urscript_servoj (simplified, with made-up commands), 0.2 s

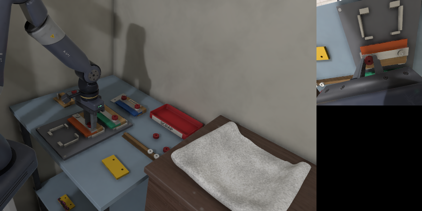R joints 37 31 109 0 39 170, 341 -213 59, 0 0 -100, 46 89 0, 24. Torso joints 531. Camera -380 -543 652, 84 9 -53, 17 -98 10
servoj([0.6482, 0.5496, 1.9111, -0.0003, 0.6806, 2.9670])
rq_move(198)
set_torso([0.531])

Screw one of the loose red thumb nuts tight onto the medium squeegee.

servoj([0.6479, 0.5528, 1.9110, -0.0004, 0.6777, 2.9674])
rq_move(164)
